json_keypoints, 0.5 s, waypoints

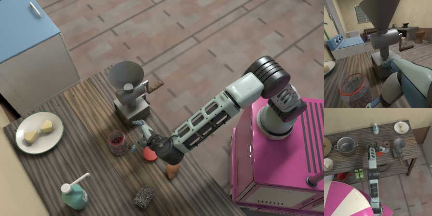R 936 227 104, 74 7 -66, 10 -100 0, 81, tips 13 -23 96, 17 99 98, 3 101 99, -11 100 96, -23 95 80. Camera 751 693 1168, 7 -50 -86, -99 -12 -1
{"arm": {"points": [847.2, 218.2, 183.4, 931.7, 277.0, 103.8, 941.2, 176.9, 103.5], "thumb": [12.9, -22.7, 96.3], "index": [17.3, 99.3, 98.1], "middle": [3.2, 100.6, 98.8], "ring": [-10.7, 100.2, 95.9], "little": [-23.5, 94.6, 80.3]}}

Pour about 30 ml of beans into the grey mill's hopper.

{"arm": {"points": [897.8, 228.8, 142.4, 982.3, 287.6, 62.8, 991.9, 187.5, 62.6], "thumb": [13.0, -17.2, 99.2], "index": [17.3, 90.9, 102.2], "middle": [3.2, 93.5, 102.5], "ring": [-10.6, 95.8, 98.9], "little": [-23.6, 93.6, 81.5]}}
